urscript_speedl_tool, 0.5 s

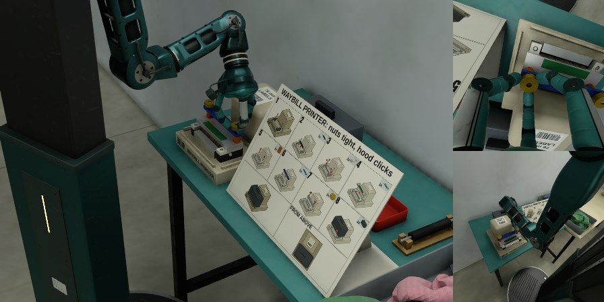R 29 859 1420, 0 100 0, -29 0 96, 26, tips 0 -21 153, 19 11 153, -18 10 153. Base. Camera 994, 0 55 83, 100 0 0

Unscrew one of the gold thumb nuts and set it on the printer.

speedl(in_tool([0.000, 0.000, 0.001, 0.00, -0.01, -0.37]), a=5)
rq_move(239)
set_thumb([0.000, 0.014, -0.008])
set_index([-0.020, -0.012, -0.012])
set_middle([0.021, -0.012, -0.011])
set_base([0.000, 0.000, 0.000])
